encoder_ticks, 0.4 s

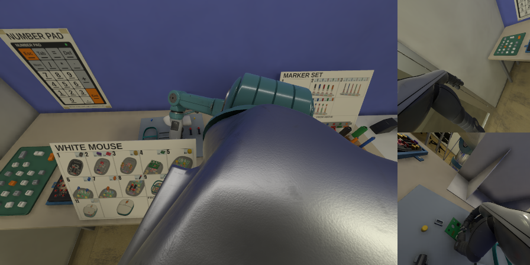R joints 7 47 -3 70 83 -92 -113, 312 -440 828, 0 0 -100, -13 99 0, 2, tips 18 34 106, 19 58 108, 7 44 67. L joints 21 79 19 113 80 -93 19, 400 459 1239, 0 0 -100, -100 0 0, 96, tips 15 12 123, 21 -106 124, 4 -106 125. Torso joints 404. Base. Head -69 51. Camera 66 -71 1455, 23 -59 -78, -93 -36 0
2130,2582,2016,2844,2987,997,759,2,18,34,106,19,58,108,7,44,67,2281,2943,2264,3335,2954,991,2265,96,15,12,123,21,-106,124,4,-106,125,404,0,0,2048,1264,2629

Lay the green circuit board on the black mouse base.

2053,2615,2081,2953,3025,994,839,0,18,41,103,20,50,103,7,44,64,2281,2942,2265,3335,2954,990,2265,96,15,12,123,21,-106,124,4,-106,125,404,0,0,2048,1264,2629
